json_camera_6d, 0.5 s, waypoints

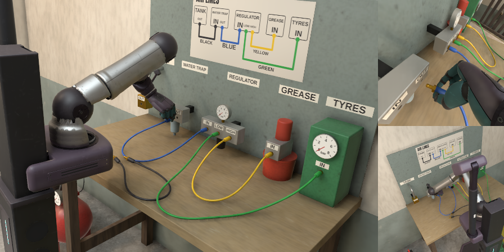R -85 -31 1633, 15 76 63, 83 25 -49, 5, tips 17 31 124, 16 57 125, 7 45 63, -10 43 56, -22 42 51. Base. Camera 684, 6 -93 -36
{"arm": {"position": [-0.085, -0.031, 1.633], "rotation": [0.531, -0.597, 0.601, 0.834, 0.245, -0.494], "gripper": 0.005, "thumb": [0.017, 0.031, 0.124], "index": [0.016, 0.057, 0.125], "middle": [0.007, 0.045, 0.063], "ring": [-0.010, 0.043, 0.056], "little": [-0.022, 0.042, 0.051]}, "base": [0.000, 0.000, 0.000]}

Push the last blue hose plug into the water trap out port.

{"arm": {"position": [-0.074, -0.032, 1.638], "rotation": [0.530, -0.597, 0.602, 0.835, 0.245, -0.493], "gripper": 0.000, "thumb": [0.017, 0.039, 0.122], "index": [0.017, 0.049, 0.123], "middle": [0.007, 0.045, 0.063], "ring": [-0.010, 0.043, 0.055], "little": [-0.021, 0.041, 0.052]}, "base": [0.000, 0.000, 0.000]}
